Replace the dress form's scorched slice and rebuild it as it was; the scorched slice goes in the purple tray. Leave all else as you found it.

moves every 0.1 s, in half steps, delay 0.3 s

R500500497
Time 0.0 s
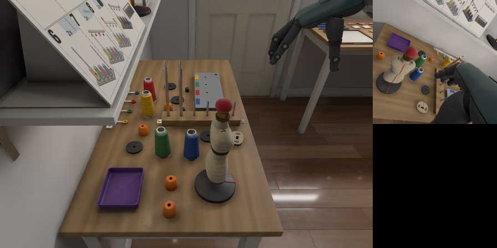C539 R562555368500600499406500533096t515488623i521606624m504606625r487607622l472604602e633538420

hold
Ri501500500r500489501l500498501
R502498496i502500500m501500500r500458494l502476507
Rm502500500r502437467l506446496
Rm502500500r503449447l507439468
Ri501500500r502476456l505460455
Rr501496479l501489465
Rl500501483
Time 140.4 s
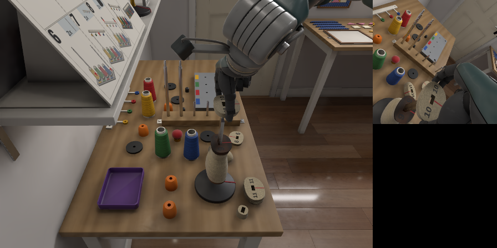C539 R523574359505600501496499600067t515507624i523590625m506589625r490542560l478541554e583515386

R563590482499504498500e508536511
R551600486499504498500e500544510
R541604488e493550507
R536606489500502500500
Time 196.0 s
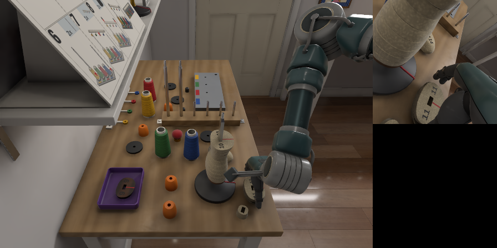C539 R548641353505600501501499600093t515493624i524601625m506601625r491540566l479539559e577547385

Rt500508500i500491500m500492500
Rt500506500i500496500m500499500
Rt500505501i499498500m500498500r499500499l500500499
R500498497t500500499i500499500m500498500r499500500l500500501
Rt500503500i500496500m500495500l500500501
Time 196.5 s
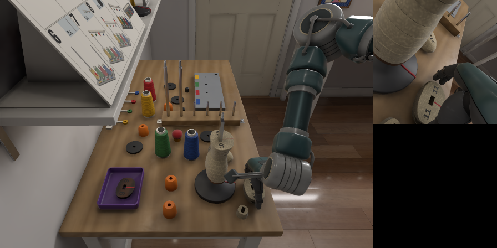C539 R548642353505600501500499600090t515494625i524599626m506599625r491540566l479539559e577547385

Rt500502499i500496500m500495500
Rt500501500i500501500m500499500
Rt500505500i500498500m500497500r500500499l500500499
Rt500507501i500496500m500497500r500500497l500500497
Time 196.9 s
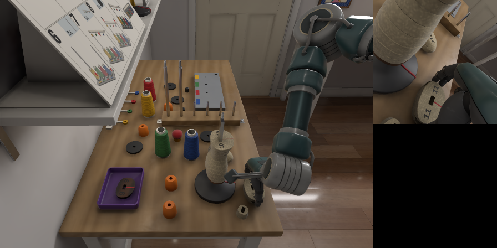C539 R548642353505600501500499600077t515501625i524592626m506593625r490540566l479539560e577547385

Rl501500497
Rt500507500m500497500r500500497
Rm500497500r500500497l501501498
Rl500500498
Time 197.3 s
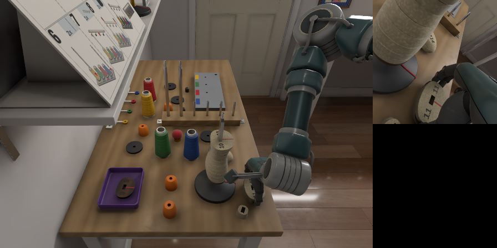C539 R548642353505600501500499600072t515503625i524591625m506591625r490540564l478539558e577547385

Rt500506500i499496500r500500497l500500498
Rr500501498l500500498
R502494499
R502490499t501505501r500501499l500501498
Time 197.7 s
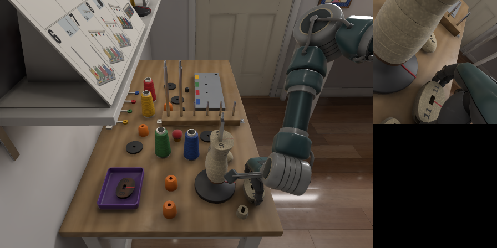C539 R547642353505600501500499600072t515504624i524591625m506591625r490540561l479540556e577547385

R500484497i500497501m500498500r500501499l500501499
R500478497t501504501
R500456497t500506500
R500432497m500497500r500501500
